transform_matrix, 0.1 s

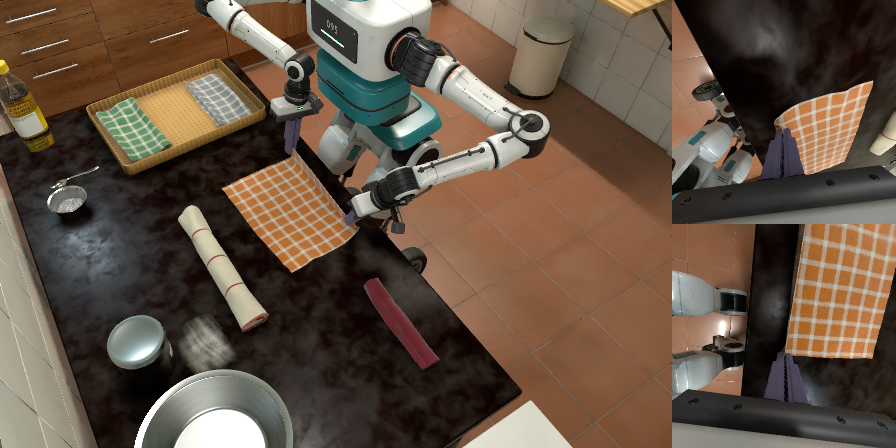R 309 16 798, 18 -1 -98, 98 -7 18, 2. L 330 333 800, 14 -51 -85, 98 -6 19, 2. Base. Camera 912 1071 1897, -38 -52 -77, -81 59 0
right matrix: 0.072 0.982 0.175 0.309 0.997 -0.071 -0.012 0.016 0.000 0.175 -0.984 0.798; gripper: 0.002
left matrix: 0.148 0.979 0.138 0.330 0.860 -0.059 -0.508 0.333 -0.489 0.193 -0.851 0.800; gripper: 0.002
base: 0.000 0.000 0.000

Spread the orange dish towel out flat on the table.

right matrix: 0.072 0.982 0.172 0.300 0.997 -0.071 -0.014 0.015 -0.002 0.172 -0.985 0.790; gripper: 0.000
left matrix: 0.145 0.980 0.134 0.323 0.863 -0.059 -0.502 0.335 -0.484 0.188 -0.855 0.792; gripper: 0.000
